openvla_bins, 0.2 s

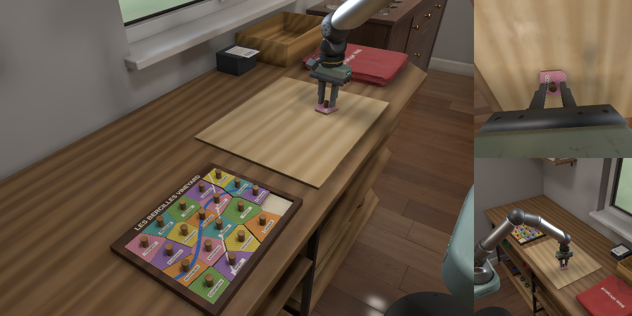R 275 -173 1082, 5 80 59, -72 -39 58, 29. Camera 555, -4 -80 -60

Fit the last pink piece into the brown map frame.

128 129 129 128 128 128 66
